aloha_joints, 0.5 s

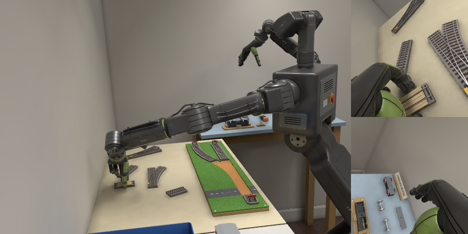R joints 102 68 -57 101 -97 101 -151, 450 -369 361, 0 0 -100, 100 0 0, 96, tips 15 -12 123, 21 106 124, 4 106 125, -13 107 122, -28 104 102. L joints 79 62 -99 34 141 -67 -83, 509 566 20, 0 -1 -100, -75 66 0, 46, tips 15 -17 124, 24 -77 126, 6 -77 125, -10 -40 66, -22 -39 60. Torso joints 410. Base. Camera -427 1355 572, 62 -74 -25, -78 -63 -7
[1.383, 1.087, -1.728, 0.596, 2.462, -1.173, -1.454, 0.48, 0.015, -0.017, 0.124, 0.024, -0.077, 0.126, 0.006, -0.077, 0.125, -0.010, -0.040, 0.066, -0.022, -0.039, 0.060, 1.786, 1.195, -1.003, 1.760, -1.694, 1.758, -2.630, 1.00, 0.015, -0.012, 0.123, 0.021, 0.106, 0.124, 0.004, 0.106, 0.125, -0.013, 0.107, 0.122, -0.028, 0.104, 0.102, 0.410, 0.000, 0.000, 0.000]

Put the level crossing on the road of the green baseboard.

[1.363, 1.072, -1.720, 0.572, 2.471, -1.173, -1.469, 0.23, 0.015, -0.024, 0.124, 0.024, -0.069, 0.126, 0.006, -0.069, 0.125, -0.010, -0.040, 0.065, -0.021, -0.039, 0.060, 1.786, 1.194, -1.004, 1.760, -1.694, 1.759, -2.630, 1.00, 0.015, -0.012, 0.123, 0.021, 0.106, 0.124, 0.004, 0.106, 0.125, -0.013, 0.107, 0.122, -0.028, 0.104, 0.102, 0.410, 0.000, 0.000, 0.000]
